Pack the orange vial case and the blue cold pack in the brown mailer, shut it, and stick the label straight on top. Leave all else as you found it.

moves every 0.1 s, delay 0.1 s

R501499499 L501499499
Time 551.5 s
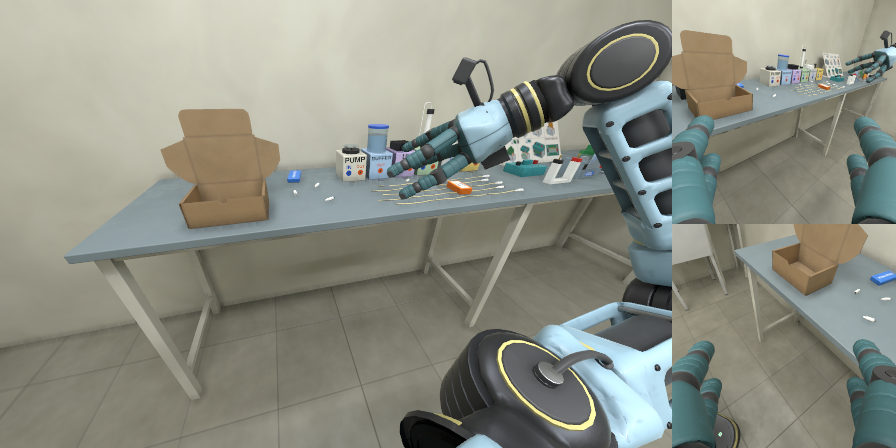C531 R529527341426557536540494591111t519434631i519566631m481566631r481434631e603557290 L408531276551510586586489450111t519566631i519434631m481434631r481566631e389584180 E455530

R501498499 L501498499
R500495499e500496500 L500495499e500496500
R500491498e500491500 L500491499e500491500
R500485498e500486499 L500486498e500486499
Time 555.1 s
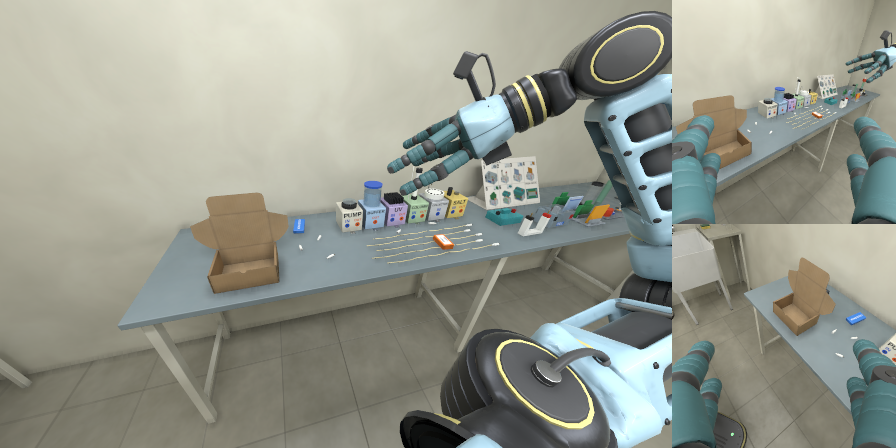C531 R529526341426557536540494591111t519434631i519566631m481566631r481434631e603556290 L408531276551510586586489450111t519566631i519434631m481434631r481566631e389583180 E455530

R501491499e501491498 L500491498
Re500496500
hold
hold
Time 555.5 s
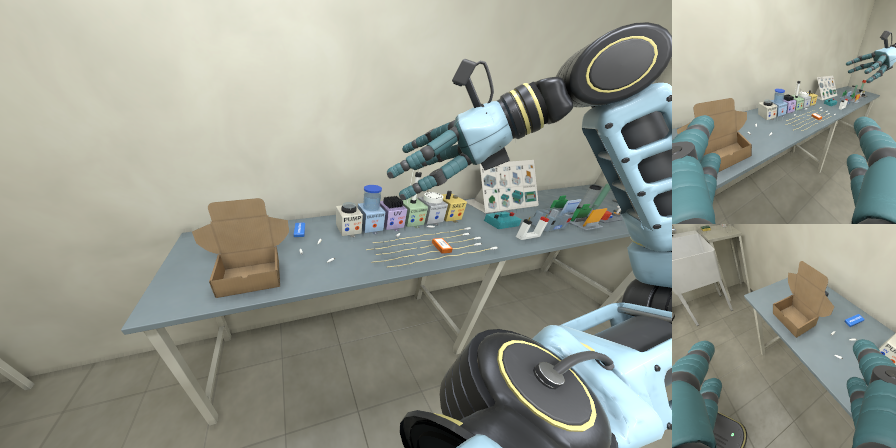C531 R529527341426557536540494591111t519434631i519566631m481566631r481434631e603557290 L408532276551510586586489450111t519566631i519434631m481434631r481566631e389584180 E455530

R500499498
hold
hold
E508503
E531512
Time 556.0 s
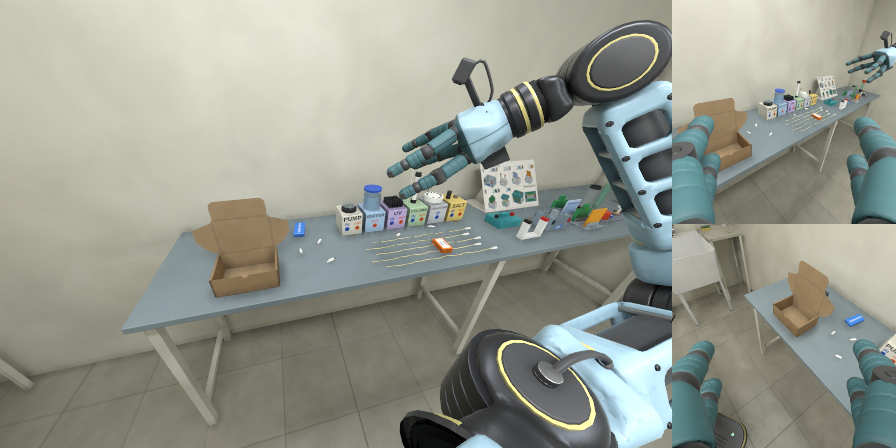C531 R530527340426557536540494591111t519434631i519566631m481566631r481434631e604557289 L408531276551510585586489450111t519566631i519434631m481434631r481566631e389584181 E456530

E565525
E598539
E620547
E625550
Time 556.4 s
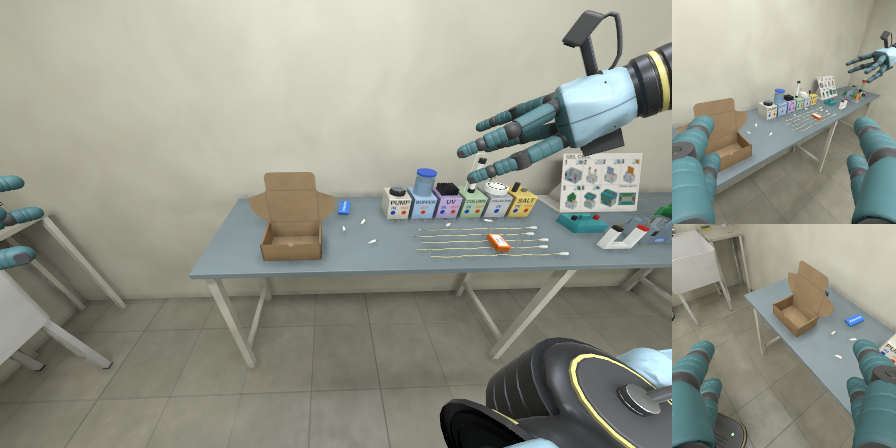C539 R566524324443557559569494572111t519434631i519566631m481566631r481434631e618553251 L430528305577510563564489424111t519566631i519434631m481434631r481566631e380581221 E475538

E613544
E584533
E549519
hold
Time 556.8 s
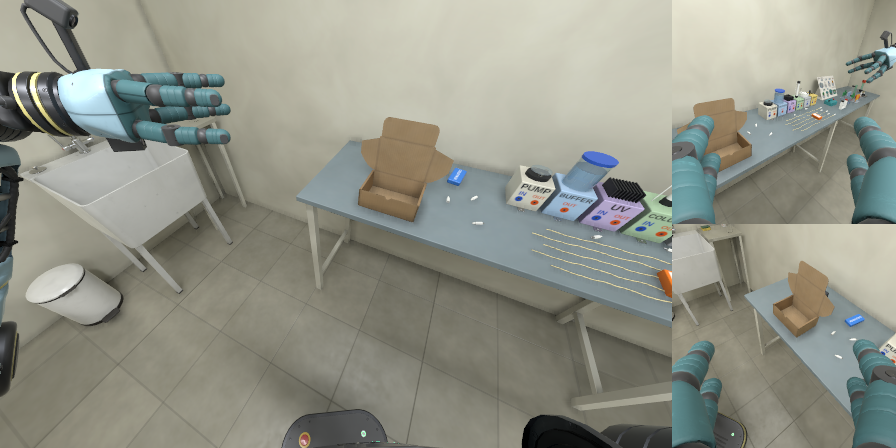C548 R598520291471557577592494539111t519434631i519566631m481566631r481434631e618550204 L466525327596510528529489405111t519566631i519434631m481434631r481566631e387577270 E498547

hold
hold
hold
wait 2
B501499499
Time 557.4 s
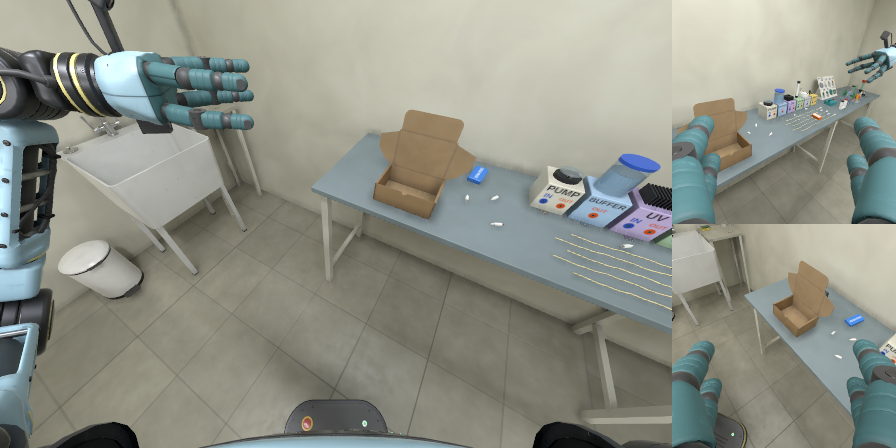C549 R600520289473557578593494537111t519434631i519566631m481566631r481434631e617550200 L469525328596510525526489404111t519566631i519434631m481434631r481566631e388577273 E500548

B504496495
B509491489
L502500500 B515485482
B520479475
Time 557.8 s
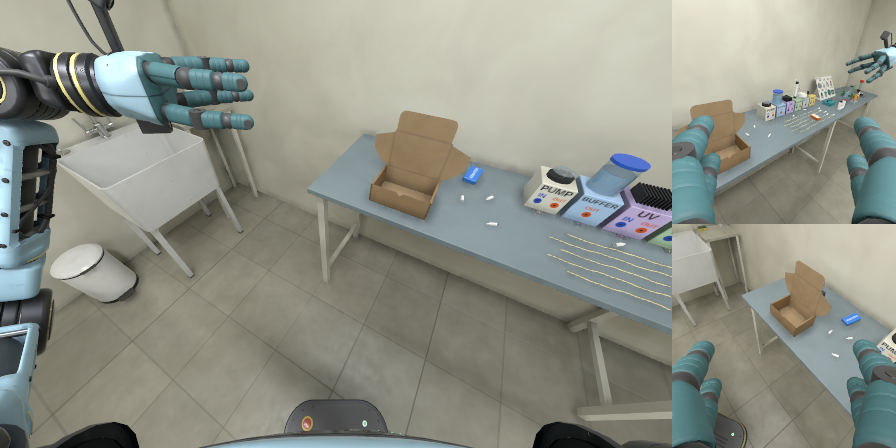C548 R600519289473557578593493537111t519434631i519566631m481566631r481434631e618550202 L469524328596510525526489404111t519566631i519434631m481434631r481566631e389577274 E500548

B525474469
B529469463
B533464458
B537460453
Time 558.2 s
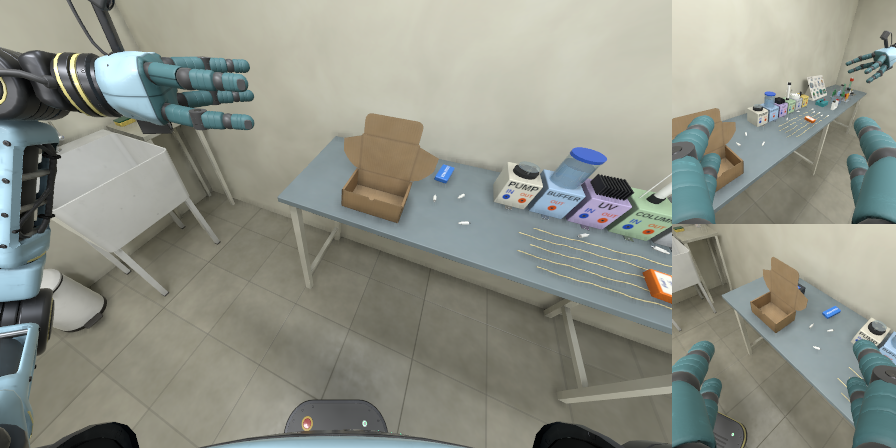C549 R600520289473557578593494537111t519434631i519566631m481566631r481434631e618550201 L469525328596510525526489404111t519566631i519434631m481434631r481566631e388577273 E500548

B541457449
B543453445
B545450442
B547448439
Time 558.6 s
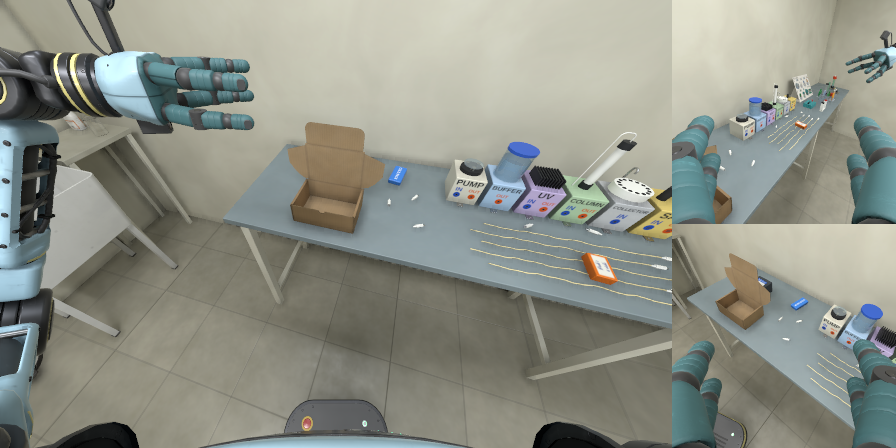C549 R600520289473557578593494537111t519434631i519566631m481566631r481434631e618550200 L469525328596510525526489404111t519566631i519434631m481434631r481566631e389577273 E500548

B548447437
B549446437
B549446437
B548446437
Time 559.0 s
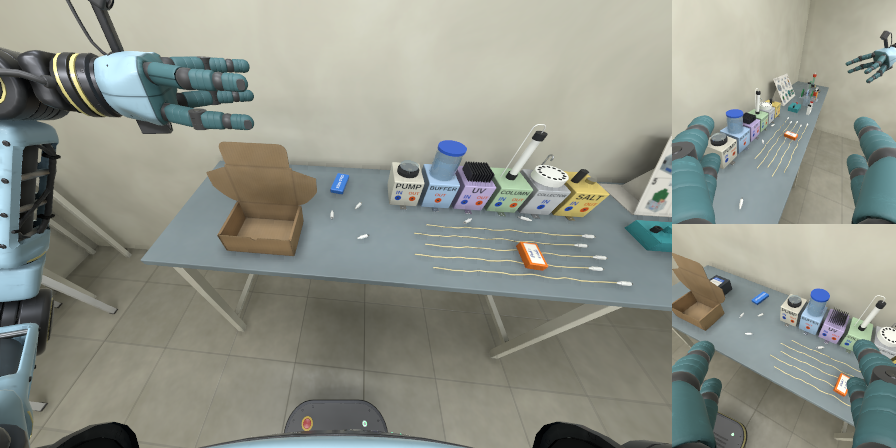C549 R600520288473557578593494537111t519434631i519566631m481566631r481434631e617550200 L469525328596510525526489404111t519566631i519434631m481434631r481566631e388577273 E500548

B547447439
B546449441
B544452444
B541456447
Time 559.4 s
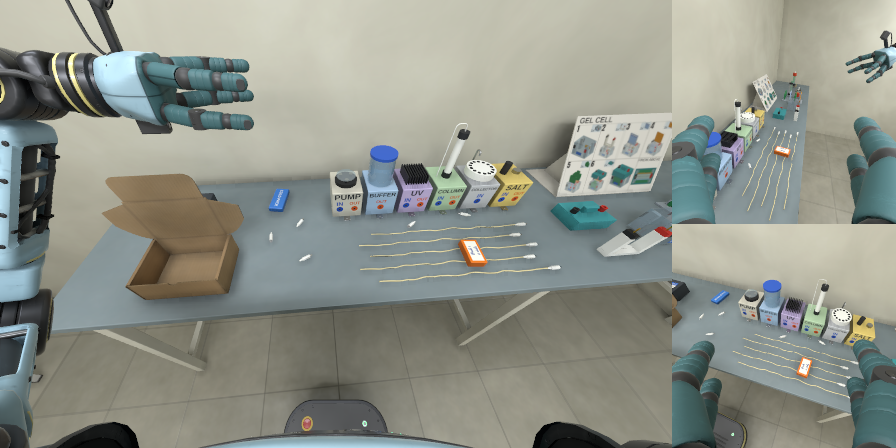C549 R600520288473557578593494537111t519434631i519566631m481566631r481434631e617550200 L469525327596510525526489404111t519566631i519434631m481434631r481566631e387577272 E500548

B538459451
B534463456
B531467461
B526472467
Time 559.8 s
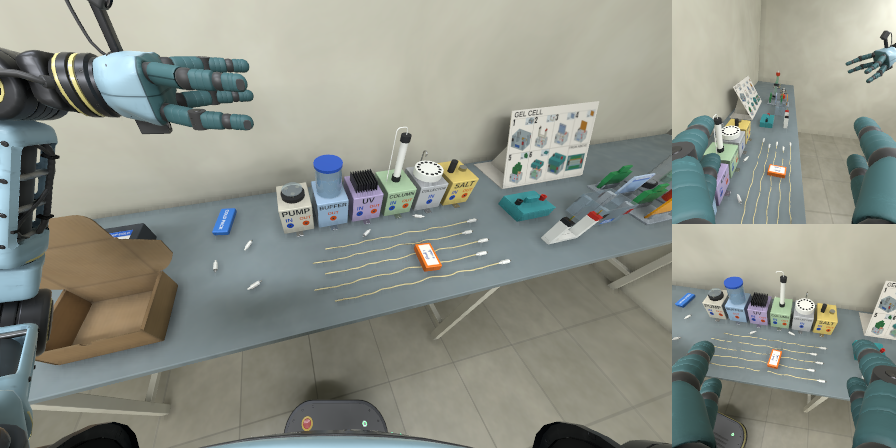C549 R600520288473557578593494537111t519434631i519566631m481566631r481434631e615550200 L469525327596510525526489404111t519566631i519434631m481434631r481566631e385577269 E500548

B522478473
B516483480
B511489486
B506494493
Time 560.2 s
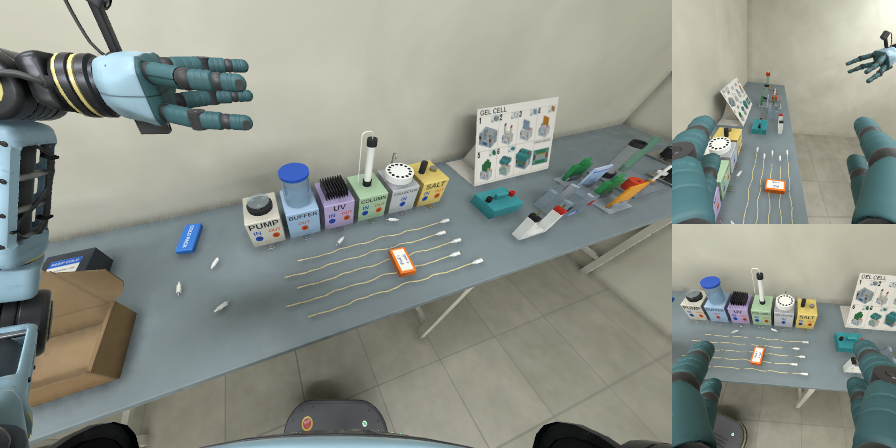C549 R600520288473557578593494537111t519434631i519566631m481566631r481434631e616550199 L468525327596511525526489404111t519566631i519434631m481434631r481566631e387577272 E500548

hold
hold
hold
hold
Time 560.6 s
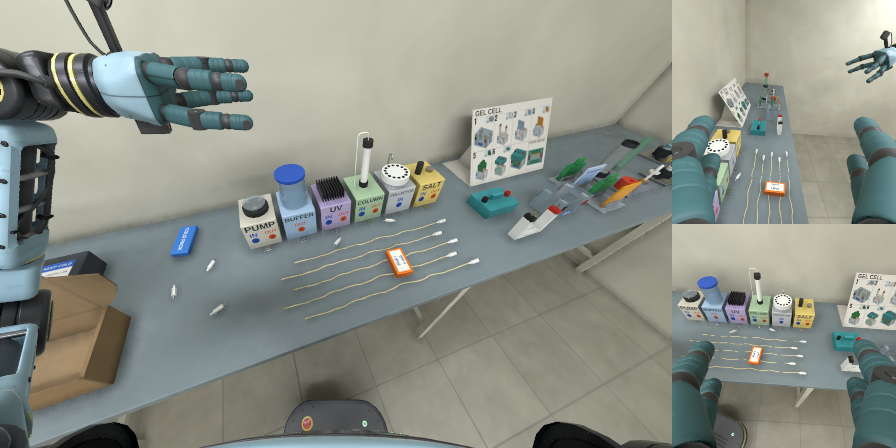C549 R600520289473557578593494537111t519434631i519566631m481566631r481434631e617550201 L469525328596510525526489404111t519566631i519434631m481434631r481566631e388577273 E500548

hold
R498504502498501499500t500507500i500493500m500493500r500507500 L497499505494497495500t500493500i500507500m500507500r500493500
R493509505495503497500t500512500i500488500m500488500r500512500 L492499511487494489500t500488500i500512500m500512500r500488500
R488515508492505495500t500511500i500489500m500489500r500511500 L485498519479491482500t500488500i500512500m500512500r500488500
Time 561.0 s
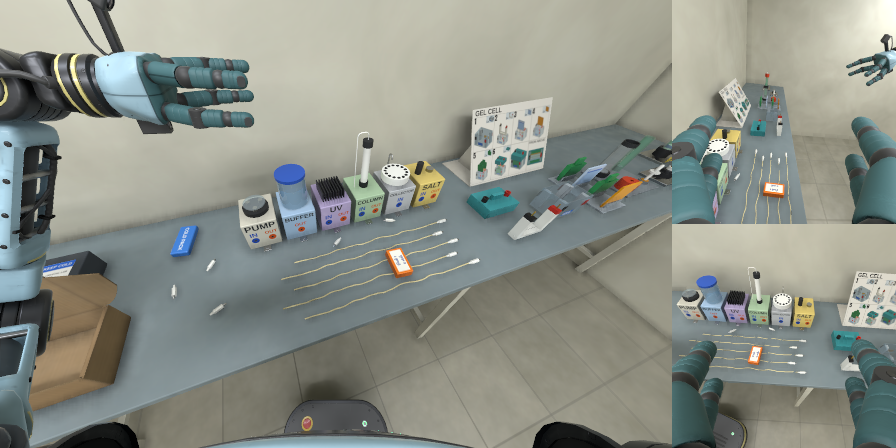C549 R599521289474559577593494536102t519441632i519560632m481560632r481440632e617549201 L468524329596507527528482406103t519559631i519440631m481440631r481560631e387578272 E500548

R484520511489506493500t500511499i500489499m500489499r500511499 L481498525473488477500t500489500i500511500m500511500r500489500
R483524513488506492500t500507500i500493500m500493500r500506500 L479498529469487473500t500497501i500505501m500505501r500495501
R483526515487506492500t500508501i500488501m500488501r500512501 L478498531467486470500t500486501i500522501m500522501r500478501
R485527515488507493500t500503500i500496500m500496500r500504500 L478499531467487469500t500497500i500504500m500504500r500496500
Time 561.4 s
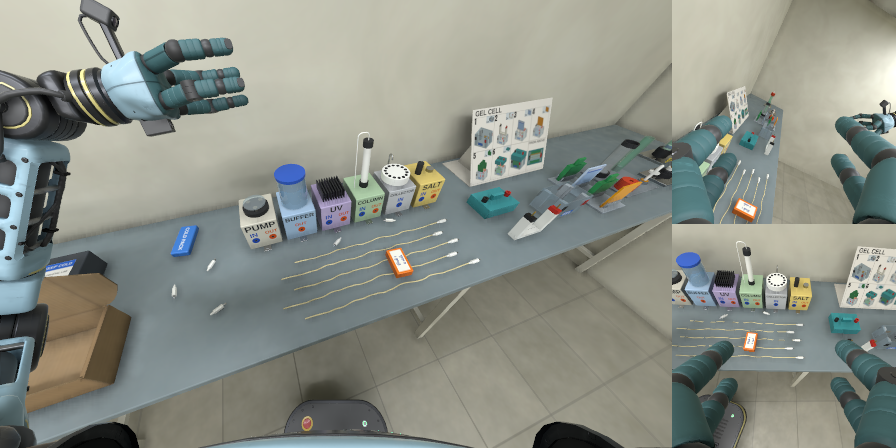C549 R594530295487572568595490530076t519453632i519546632m481546632r481453632e618544204 L461523341590490543528439426071t519545632i519457633m481457633r481543633e386581268 E500548

R486527514488507493500t500509500i500487500m500487500r500513500 L478499531468488468500t500486499i500520499m500520499r500480499
R486527513489506494500t500520498i500471496m500471496r500529496 L479500529469489467500t500504499i500493499m500493499r500507499
R486528513489505494500t500498499i500502499m500502499r500498499 L480501528470490465500
R486528513490505495500t500492500 L482501527471492464500i500489499m500489499r500511499
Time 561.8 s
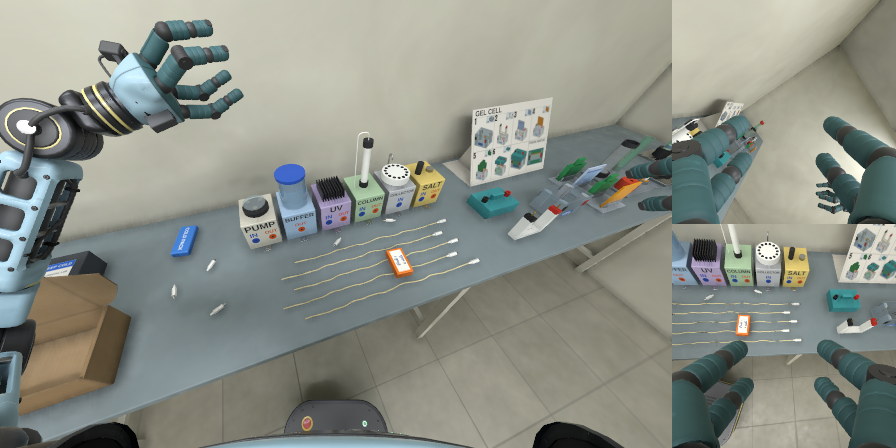C549 R590539299496580559596487525048t519466631i519530631m481530631r481470631e620539211 L454523350579478558509412453071t519545632i519457632m481457632r481543632e383580263 E500548

R486529514490504496500 L483502526472493463500
R487529514491503497500i500508500m500508500r500492500 L482504524472495463500
R487529514491502498500 L478506521472496463500
R487529513492500500500 L470509516473495463500
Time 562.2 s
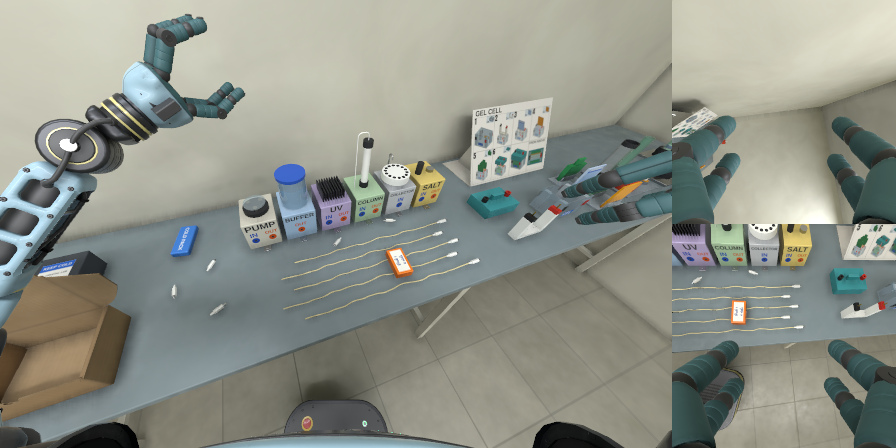C549 R586549304502587550596485522074t519455631i519545631m481545631r481454631e623537220 L448524359563469571471405484079t519548631i519452631m481452631r481548631e379573260 E500548

R487529512492499501500 L461513510474493462500
R488528512493496501500 L456516503476491461500
R488527512494494501500e506518529 L456519499478489459500
R487527512495492502500e504520528 L462522497481488459500
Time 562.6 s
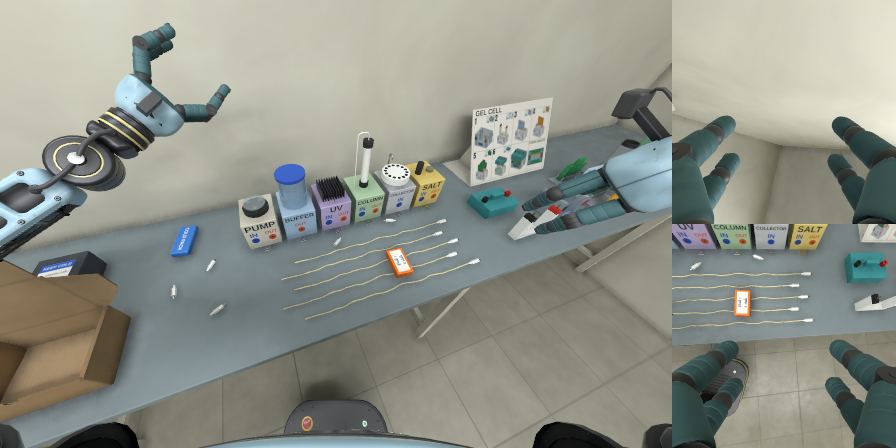C549 R582559309500591542596488527075t519455631i519546631m481546631r481454631e625540231 L435529362542467585432427505079t519548631i519452631m481452631r481548631e373558251 E500548

R487528513496491502500e503524526 L467525496483486459500
R488529513497490501500e502524523 L471528495484485459500
R488529513499490501500e501524520 L473531494485484459500
R488529513500490500500e500523516 L472533494487483459500
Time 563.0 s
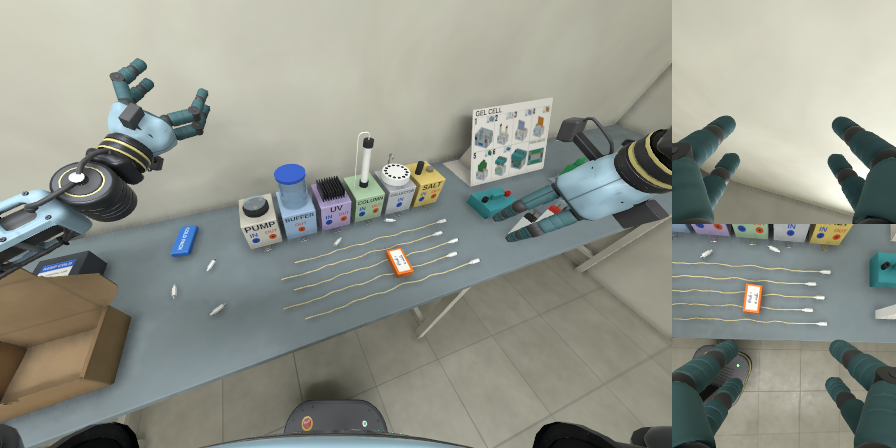C549 R577569313494593537592491538075t519455631i519546631m481546631r481454631e626548239 L423538362511472595405468502079t519548631i519452631m481452631r481548631e372557247 E500548

R488529512500491500500e500522515 L471535494488481459500
R488529512500492500500e499520516 L470536494490480459500
R487529512500494500500 L468537494491479459500
R487529513501495500500 L468537495493478459500
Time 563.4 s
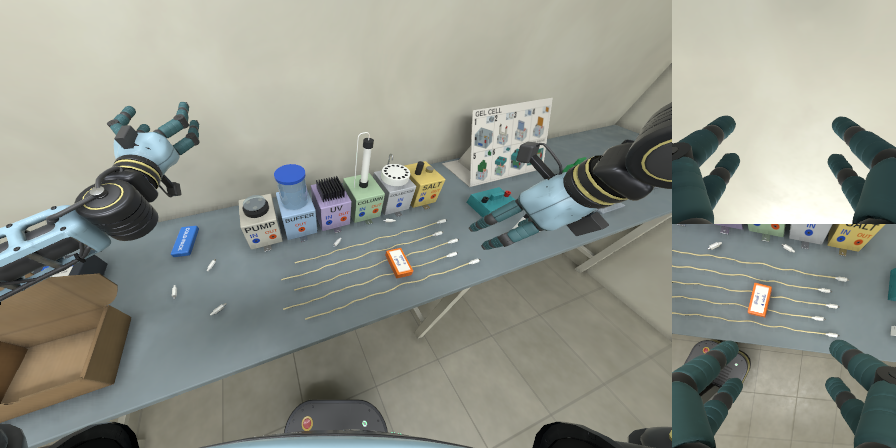C549 R573579318490593536588491546075t519454631i519546631m481546631r481454631e625555244 L412551360480487597403514481079t519548631i519452631m481452631r481548631e372559249 E500548

R487529513501496501500 L467536496495477460500
R487529512 L467536497496476460500
R487529512500498501500 L466535497498475461500
R487529512 L466535499499474461500
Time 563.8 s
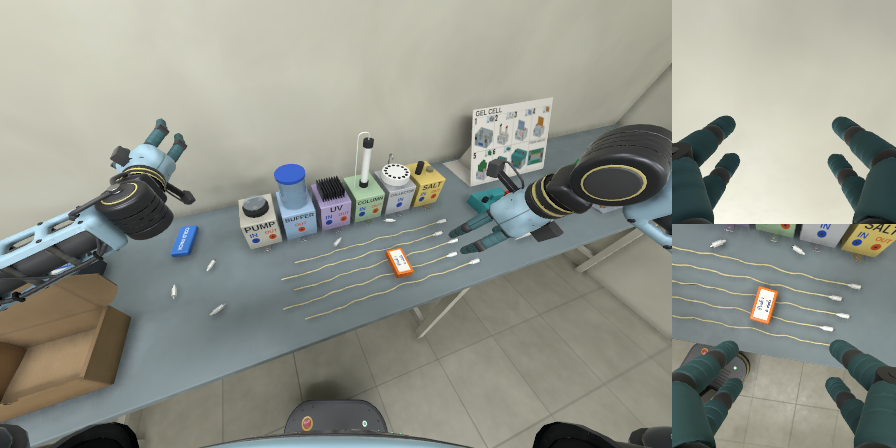C549 R569589323488593536586492550075t519454631i519546631m481546631r481454631e624563249 L399563359453509588428553456079t519548631i519452631m481452631r481548631e374564254 E500548

R486528513500500501500 L467535501500473462500
R486528513500501501500 L468535502502473462500
R486528513500502501500 L469536503503472462500
R486528512499502501500 L470536504503472462500
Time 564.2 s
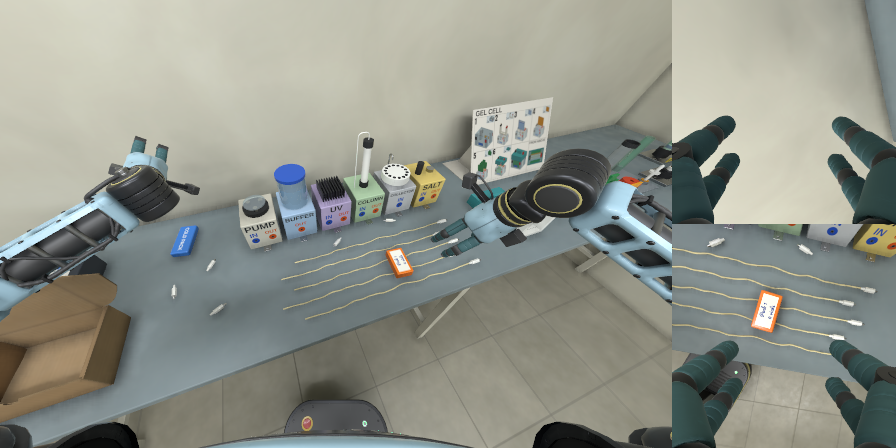C549 R564599327487593535587493549075t519454631i519546631m481546631r481454631e620571254 L388576359437533570474576441079t519548631i519452631m481452631r481548631e378570259 E500548

R485528512499503502500 L471537504503472463500e513515518
R485528512499504502500 L473539505504472463500e513513517
R485528512499505502500 L475540505504472464500
R485528512499505501500 L478542505505471463500
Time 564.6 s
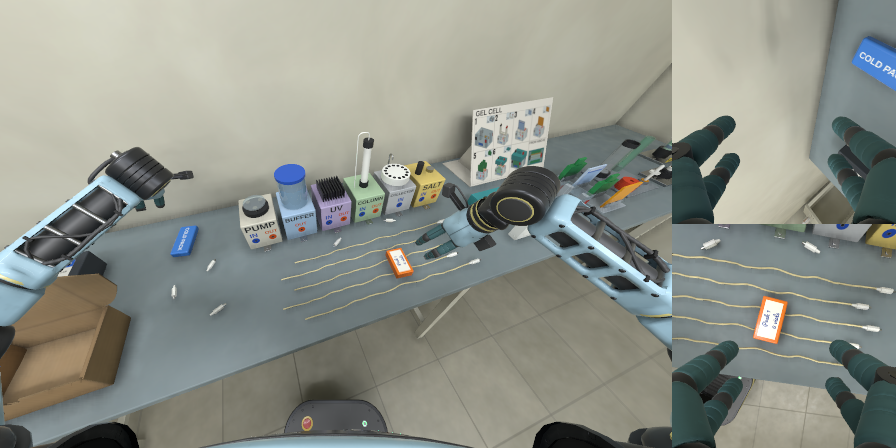C549 R559609332487593534589496546075t519454631i519546631m481546631r481454631e616578258 L378590361437559551528578444079t519548631i519452631m481452631r481548631e382575265 E500548

R485528512498506501500 L480543504505471463500
R485528512498507501500 L484545503505471464500
R485528512498508501500 L487546502504471464500
R486528512498508500500 L491548501504471464500
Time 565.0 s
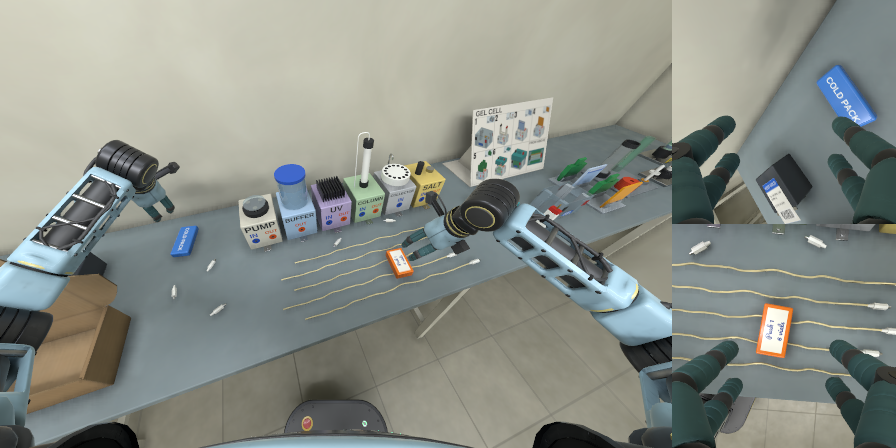C549 R554618337488594533592498539075t519454631i519546631m481546631r481454631e611585263 L372606362453581535574558466079t519548631i519452631m481452631r481548631e387580269 E500548

R486528512498509500500 L494550500504471464500
R487528512498509500500 L496551500504471465500
R488527511498509500500 L497549499504472467500
R490522509499508500500 L498542499504476471500
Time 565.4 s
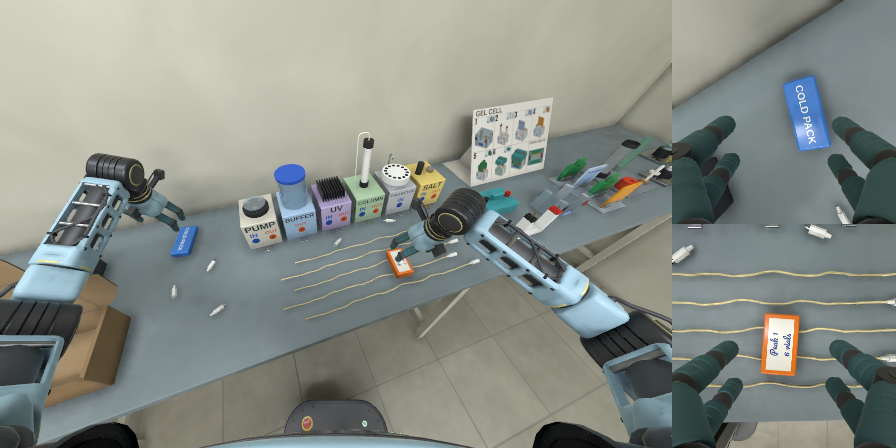C549 R550628341491595531596499529075t519454631i519546631m481546631r481454631e604590267 L371624363480594527598522498079t519548631i519452631m481452631r481548631e392584273 E500548

R493516507499506500500 L498534498503481477500
R496509503 L499521498502488486500
hold
hold
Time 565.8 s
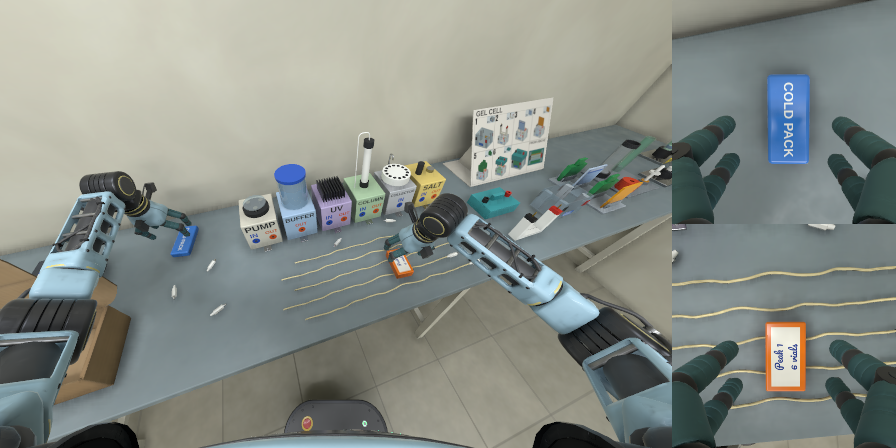C549 R548633343493595530597499524075t519454631i519546631m481546631r481454631e601592269 L371633362495596527599501515079t519548631i519452631m481452631r481548631e395586274 E500548

hold
L501498499500500500500
hold
L501499499
hold
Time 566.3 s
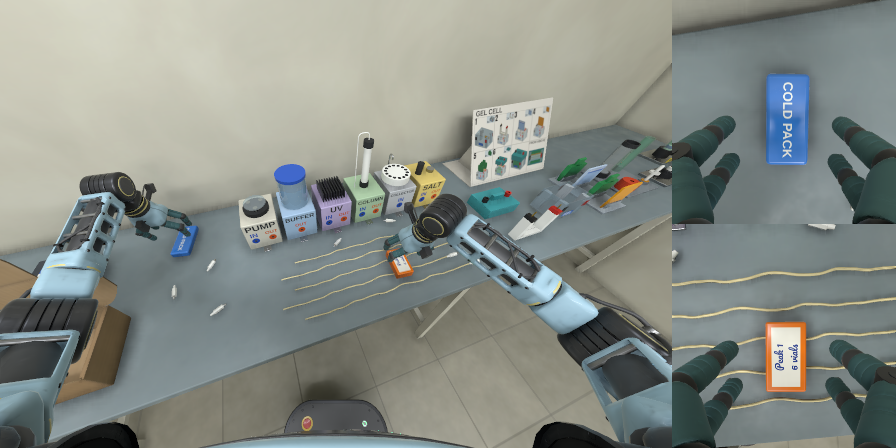C549 R548633343493595530597499524075t519454631i519546631m481546631r481454631e601593269 L371633363495596527599500516079t519548631i519452631m481452631r481548631e395586274 E500548

L501499498
R501499498 L501498497
hold
hold
hold
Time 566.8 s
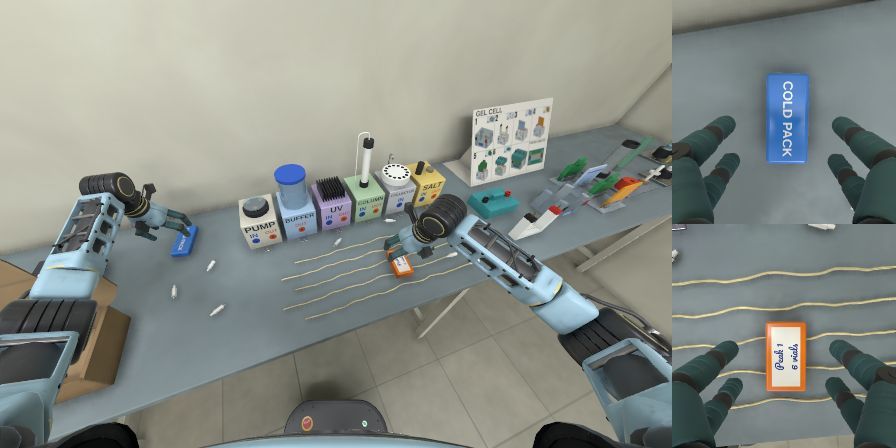C549 R548632343493595530597499524075t519454631i519546631m481546631r481454631e601593269 L371633362495596527599500516079t519548631i519452631m481452631r481548631e394586274 E500548

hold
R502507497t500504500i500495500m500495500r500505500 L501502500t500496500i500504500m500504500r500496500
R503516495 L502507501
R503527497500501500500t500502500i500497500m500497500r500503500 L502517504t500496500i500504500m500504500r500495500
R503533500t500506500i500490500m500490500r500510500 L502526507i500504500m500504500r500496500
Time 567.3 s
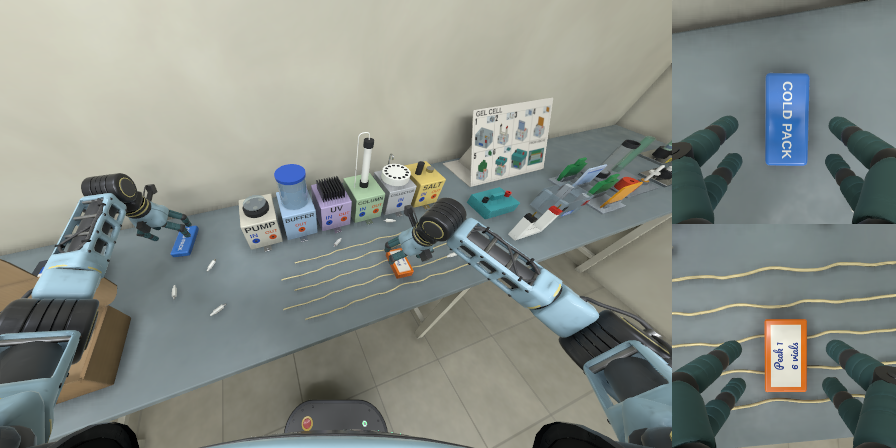C549 R549637342493595530597499524068t519458631i519542631m481542631r481458631e601594267 L371635363495596527599500516072t519544631i519455631m481455631r481545631e395587274 E500548

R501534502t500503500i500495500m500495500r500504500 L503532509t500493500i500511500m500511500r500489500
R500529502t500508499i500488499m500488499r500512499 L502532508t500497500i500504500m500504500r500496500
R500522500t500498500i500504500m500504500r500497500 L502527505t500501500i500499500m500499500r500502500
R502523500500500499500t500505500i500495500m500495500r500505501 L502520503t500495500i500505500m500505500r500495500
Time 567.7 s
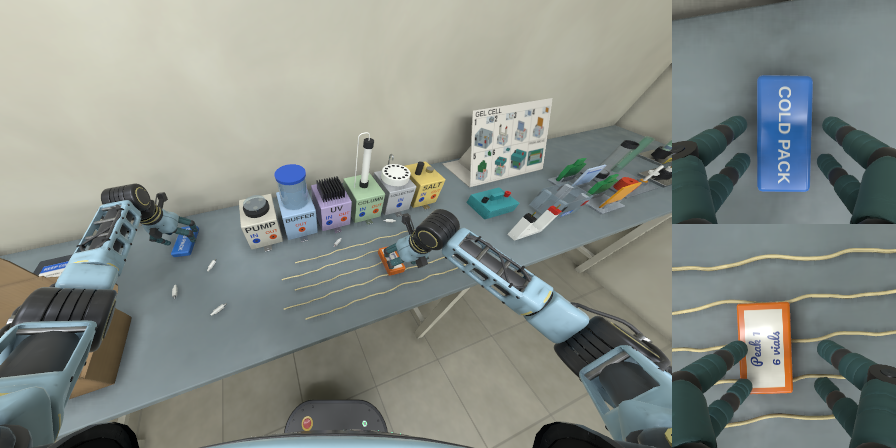C548 R548644344491595530597502523054t519463631i519534631m481534631r481465629e600596268 L372646367496596527599500516063t519540631i519460631m481460631r481539631e401586281 E500548

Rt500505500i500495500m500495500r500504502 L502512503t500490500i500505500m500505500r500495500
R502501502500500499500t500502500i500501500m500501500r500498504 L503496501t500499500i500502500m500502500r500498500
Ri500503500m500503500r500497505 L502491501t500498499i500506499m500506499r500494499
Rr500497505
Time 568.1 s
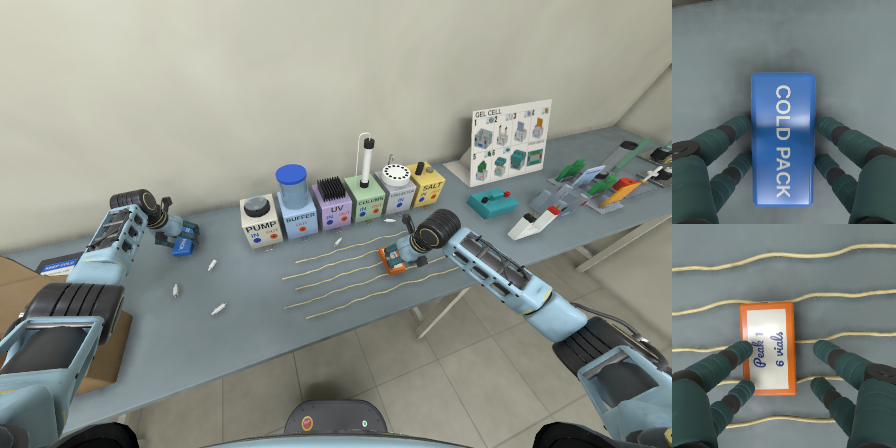C549 R548643344489595528597505523052t519465631i519534631m481534631r481465629e600596267 L372647367495596527599500516055t519536631i519464631m481464631r481536631e401587280 E500548

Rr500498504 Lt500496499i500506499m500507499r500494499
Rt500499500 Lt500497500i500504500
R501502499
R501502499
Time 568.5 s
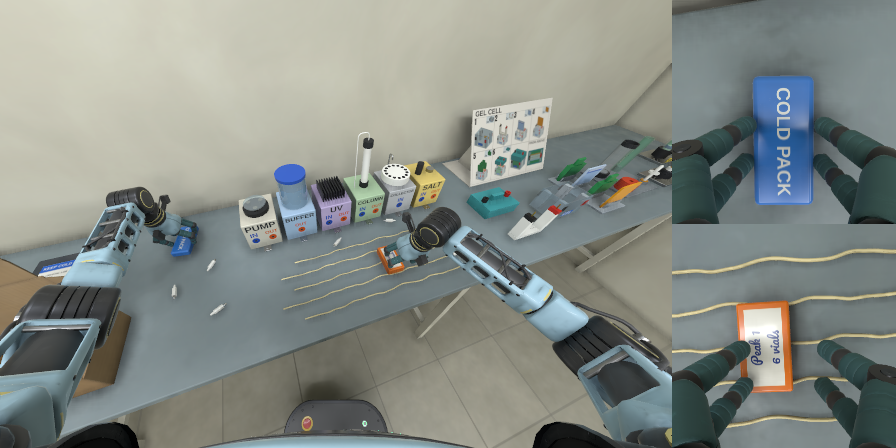C549 R548643344490595529597503523055t519464631i519535631m481535631r481464632e600596267 L372646366495596527599500516045t519532631i519470631m481466631r481534631e400587280 E500548

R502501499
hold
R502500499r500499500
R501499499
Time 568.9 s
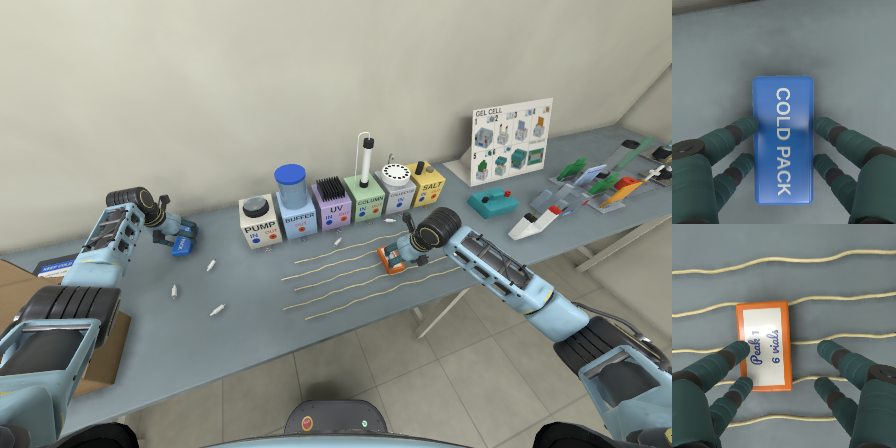C549 R548643344490595529597503523055t519464631i519536631m481536631r481463633e600596267 L371646366495596527599500516044t519532631i519471631m481466631r481534631e400587279 E500548

R501498499t500494500i500507500m500507500r500494499
R501496499r500493499 Lt500503500i500497500m500502500r500498500
R500494499i500505500m500505500 Lt500508500i500491500m500496500r500504500
R497492500501499500500r500498499 Lt500510500i500487500m500492500r500508500
R493491502501498499500r500500499 Lt500508500i500489500m500492500r500508500
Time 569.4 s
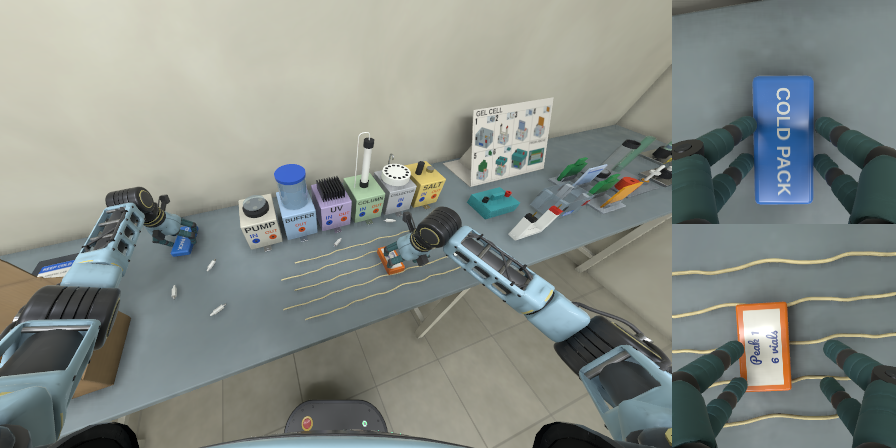C549 R548641343491595530597502523066t519459631i519541631m481541631r481457632e600595266 L371646366495596527599500516054t519537631i519466631m481464631r481536631e400587279 E500548

R489493505501497499500
R486496506501497498500t500501500i500499500m500499500
R487503506501497498500r500501500 Lm500499500
R491509503 L501500499
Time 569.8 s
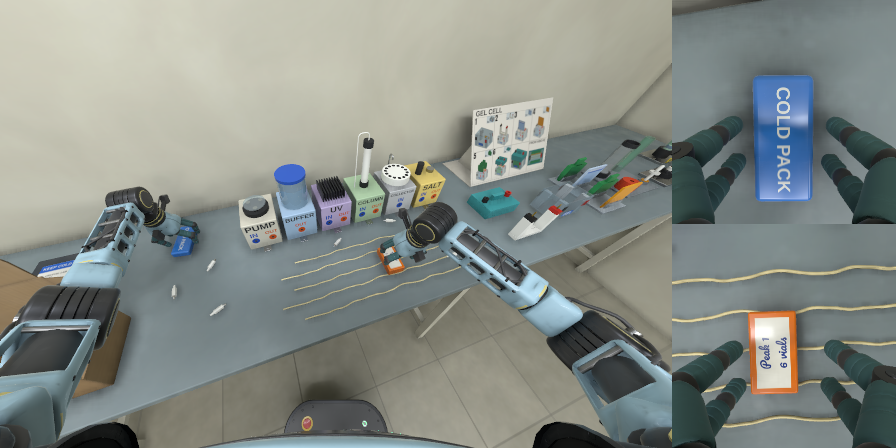C549 R544640345492595530596500526066t519459631i519541631m481541631r481458631e597596270 L371646366495596527599500516068t519543631i519458631m481457631r481543631e400587279 E500548

R496515501r500501500 L501501499500499500500
R499520500r500501500 L501503499
R500520499 L501505499
R500517499t500506500i500494500m500494500r500506500 L501506499t500493500i500506500m500506500r500494500
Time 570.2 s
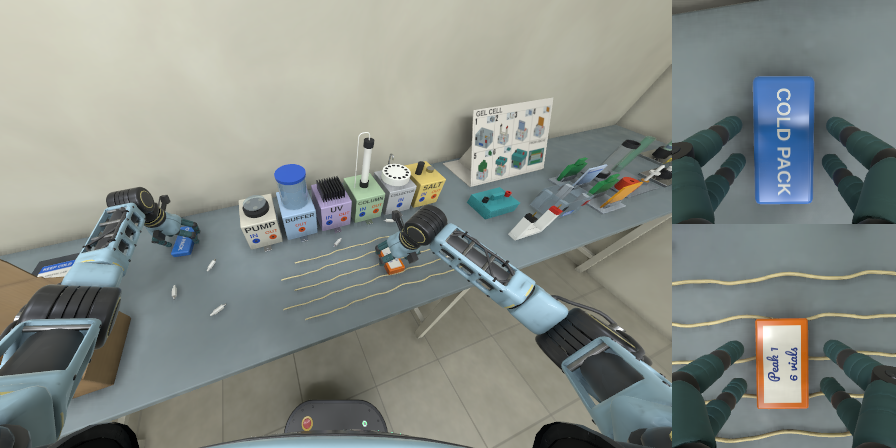C549 R543645346492595531596499527065t519459631i519541631m481541631r481458631e595598270 L371647366495596527599500516069t519543631i519457631m481457631r481543631e401586280 E500548

R501511499t500512500i500488500m500488500r500512500 L501505498t500487500i500512500m500512500r500488500
R501506499t500511500i500488500m500488500r500512500 L501503498i500512500m500512500r500488500
Rt500503500i500495500m500495500r500505500 L501501498t500496500i500507500m500506500r500494500
Rt500506499i500490498m500490498r500509499 Lt500494499i500512498m500511498r500490498
